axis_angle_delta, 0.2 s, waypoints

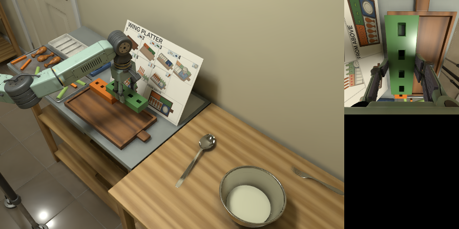R 632 -466 115, 0 1 -100, -100 0 0, 59. Base. Camera 29 -1244 1035, 51 45 -74, 66 -75 0

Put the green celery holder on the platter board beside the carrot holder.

position: 0.0 -1.9 -2.1; rotation: -1.00 -0.08 -0.04 0.8; gripper: 4.9
base: 0.0 0.0 0.0
